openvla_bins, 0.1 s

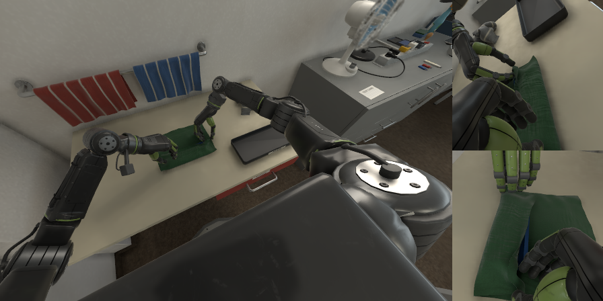R -85 -58 676, 16 86 49, -98 20 -4, 23, tips 15 28 124, 21 66 125, 4 66 126, -13 66 122, -28 68 110. L -221 31 582, 4 51 86, -81 52 -27, 21, tips 15 -28 125, 21 -64 126, 4 -65 125, -13 -66 122, -28 -68 109. Base. Head -26 57. Camera 1348, 0 -54 -84

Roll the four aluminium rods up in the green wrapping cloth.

127 126 128 130 127 128 62 128 128 128 128 128 128 128 128 128 128 128 128 128 128 128 126 126 128 128 128 128 55 128 128 128 128 128 128 128 128 128 128 128 128 128 128 128 128 128 128 128 128
